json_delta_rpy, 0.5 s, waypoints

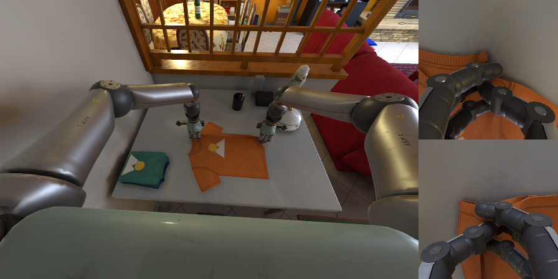R 607 -279 39, -1 0 -100, -100 0 1, 0, tips 0 0 139, 23 -4 140, 0 16 148, -23 0 142. L 608 109 39, 1 1 -100, 100 1 1, 0, tips 0 -2 138, 23 5 140, 0 -15 148, -23 0 143. Base. Head 3 56. Camera 129 3 722, 55 3 -83, 5 -100 0

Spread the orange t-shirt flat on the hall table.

{"right": {"position": {"x": 0.7, "y": -0.5, "z": 53.0}, "rotation": {"roll": 0.0, "pitch": -3.3, "yaw": -0.4}, "thumb": {"thumb_x": 0.0, "thumb_y": 16.2, "thumb_z": -10.7}, "index": {"index_x": 0.0, "index_y": -2.8, "index_z": 0.0}, "middle": {"middle_x": 0.0, "middle_y": -24.2, "middle_z": -9.2}, "ring": {"ring_x": 0.0, "ring_y": -5.6, "ring_z": -2.6}}, "left": {"position": {"x": 1.8, "y": -0.2, "z": 53.4}, "rotation": {"roll": -0.2, "pitch": -2.8, "yaw": -0.1}, "thumb": {"thumb_x": 0.0, "thumb_y": -15.6, "thumb_z": -9.3}, "index": {"index_x": 0.0, "index_y": 2.3, "index_z": 0.0}, "middle": {"middle_x": 0.0, "middle_y": 24.0, "middle_z": -9.9}, "ring": {"ring_x": 0.0, "ring_y": 6.4, "ring_z": -3.2}}, "base": {"forward": -0.1, "left": 0.0, "turn_left": 0.0}}
